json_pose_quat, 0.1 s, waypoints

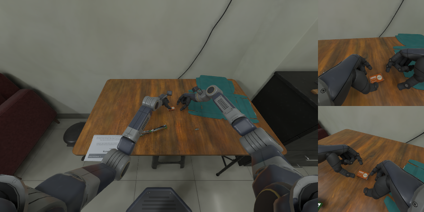R 636 -143 53, -25 55 -80, 95 28 -11, 27, tips 15 18 125, 15 77 125, 6 43 74, -10 40 66, -21 39 60. L 649 -69 55, 11 -58 -81, -98 -19 -1, 28, tips 15 -16 124, 15 -76 125, 7 -43 73, -10 -40 65, -21 -38 58. Base. Head 0 48. Camera 113 -1 640, 67 0 -75, 0 -100 0
{"right": {"position": [0.636, -0.143, 0.053], "rotation": [0.281, -0.583, -0.748, -0.147], "gripper": 0.027, "thumb": [0.015, 0.018, 0.125], "index": [0.015, 0.077, 0.125], "middle": [0.006, 0.043, 0.074], "ring": [-0.010, 0.040, 0.066], "little": [-0.021, 0.039, 0.060]}, "left": {"position": [0.649, -0.069, 0.055], "rotation": [0.197, 0.731, -0.607, 0.241], "gripper": 0.028, "thumb": [0.015, -0.016, 0.124], "index": [0.015, -0.076, 0.125], "middle": [0.007, -0.043, 0.073], "ring": [-0.010, -0.040, 0.065], "little": [-0.021, -0.038, 0.058]}, "base": [0.000, 0.000, 0.000], "head": [0.001, 0.838]}

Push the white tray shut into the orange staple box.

{"right": {"position": [0.636, -0.144, 0.064], "rotation": [0.277, -0.587, -0.746, -0.148], "gripper": 0.028, "index": [0.015, 0.076, 0.125], "middle": [0.006, 0.043, 0.073]}, "left": {"position": [0.649, -0.069, 0.068], "gripper": 0.026, "thumb": [0.015, -0.018, 0.124], "index": [0.015, -0.075, 0.125], "middle": [0.007, -0.043, 0.074], "little": [-0.021, -0.039, 0.059]}, "head": [-0.002, 0.839]}
